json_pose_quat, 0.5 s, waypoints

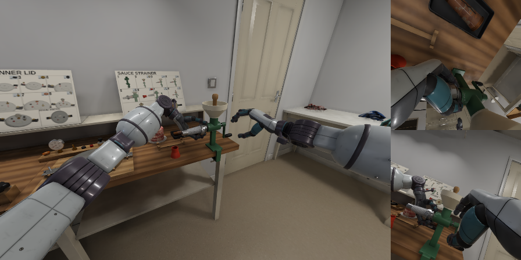R 847 -254 1027, 59 51 -62, 59 25 77, 60, tips 22 17 153, 30 98 155, 5 98 155. L 946 -96 989, -15 -99 -7, -11 -5 99, 39, tips 20 -28 153, 29 -84 154, 5 -89 154. Base. Head -4 23. Camera 270 -6 1265, 92 -6 -39, -7 -100 0
{"right": {"position": [0.847, -0.254, 1.027], "rotation": [0.143, 0.454, 0.779, 0.409], "gripper": 0.060, "thumb": [0.022, 0.017, 0.153], "index": [0.030, 0.098, 0.155], "middle": [0.005, 0.098, 0.155]}, "left": {"position": [0.946, -0.096, 0.989], "rotation": [0.681, 0.726, -0.094, -0.018], "gripper": 0.039, "thumb": [0.020, -0.028, 0.153], "index": [0.029, -0.084, 0.154], "middle": [0.005, -0.089, 0.154]}, "base": [0.000, 0.000, 0.000], "head": [-0.066, 0.403]}

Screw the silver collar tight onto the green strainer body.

{"right": {"position": [0.847, -0.255, 1.027], "gripper": 0.061, "index": [0.030, 0.097, 0.155]}, "left": {"position": [0.946, -0.097, 0.990], "rotation": [0.636, 0.750, -0.171, 0.060], "gripper": 0.022, "thumb": [0.023, -0.046, 0.149], "index": [0.029, -0.075, 0.152], "middle": [0.006, -0.081, 0.152]}, "base": [0.000, 0.000, 0.001]}
